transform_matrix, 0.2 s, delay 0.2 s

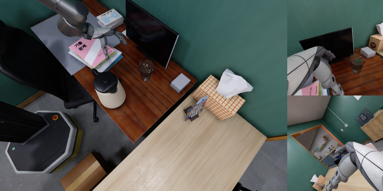R 680 -32 375, -8 100 -5, 99 9 11, 104, tips 9 -10 133, 25 112 135, 7 113 135, -11 113 131. L 240 813 224, 37 10 -92, 9 -99 -7, 104, tips 9 10 133, 25 -112 135, 6 -113 135, -11 -113 131. Camera 696 566 780, -28 28 -92, 69 72 1
right matrix: -0.111 0.990 -0.085 0.680 0.042 0.090 0.995 -0.032 0.993 0.107 -0.051 0.375; gripper: 0.104; thumb: 0.009 -0.010 0.133; index: 0.025 0.112 0.135; middle: 0.007 0.113 0.135; ring: -0.011 0.113 0.131
left matrix: 0.924 0.091 0.372 0.240 0.057 -0.993 0.101 0.813 0.379 -0.072 -0.923 0.224; gripper: 0.104; thumb: 0.009 0.010 0.133; index: 0.025 -0.112 0.135; middle: 0.006 -0.113 0.135; ring: -0.011 -0.113 0.131

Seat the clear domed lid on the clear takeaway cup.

right matrix: -0.112 0.990 -0.084 0.680 0.042 0.090 0.995 -0.031 0.993 0.108 -0.052 0.375
left matrix: 0.924 0.089 0.372 0.236 0.058 -0.994 0.095 0.809 0.378 -0.067 -0.923 0.235; index: 0.025 -0.113 0.134; ring: -0.012 -0.113 0.131
